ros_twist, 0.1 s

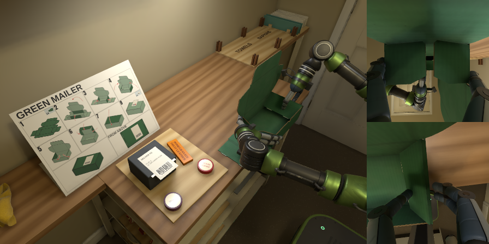R 546 -117 64, 13 -5 -99, -1 -100 5, 40, tips 0 -39 145, 12 17 145, -12 19 145. L 561 99 53, 4 -92 -40, 100 0 10, 126, tips 0 87 138, 12 -84 142, -12 -85 141. Base. Camera 317 808 720, 49 -54 -68, -74 -68 1

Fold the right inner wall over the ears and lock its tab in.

right_twist: {linear: {x: 0.007, y: 0.063, z: 0.105}, angular: {x: 0.30, y: 0.03, z: -0.05}}
right_gripper: {position: 0.051}
right_thumb: {thumb_x: 0.000, thumb_y: 0.043, thumb_z: 0.003}
right_index: {index_x: 0.000, index_y: -0.015, index_z: 0.010}
right_middle: {middle_x: 0.000, middle_y: -0.011, middle_z: 0.013}
left_twist: {linear: {x: 0.000, y: 0.000, z: 0.000}, angular: {x: 0.00, y: 0.00, z: 0.00}}
left_gripper: {position: 0.126}
left_thumb: {thumb_x: 0.000, thumb_y: 0.000, thumb_z: 0.000}
left_index: {index_x: 0.000, index_y: 0.000, index_z: 0.000}
left_middle: {middle_x: 0.000, middle_y: 0.000, middle_z: 0.000}
cmd_vel: {linear: {x: 0.000, y: 0.000}, angular: {z: 0.00}}
